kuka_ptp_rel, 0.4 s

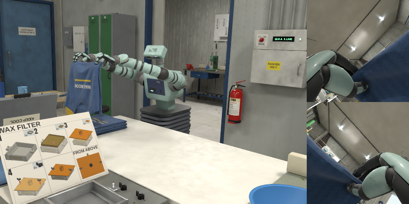R joints 115 38 -71 51 37 -47 81, 818 -104 1252, 82 1 -57, 57 0 82, 5, tips 14 32 104, 19 49 105, 3 49 105. L joints 112 40 -66 53 36 -48 78, 818 129 1251, 82 1 -58, -58 0 -82, 4, tips 14 -32 104, 17 -49 105, 4 -49 105. Torso joints 176. Base. Camera 1957 1620 1386, -73 -66 -19, -67 74 3

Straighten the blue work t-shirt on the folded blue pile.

R: GRIP(0.0)
L: PTP_REL {A1 -0.05, A2 0.20, A3 0.06, A4 0.37, A5 0.04, A6 -0.21, A7 0.09}
L: GRIP(0.0)
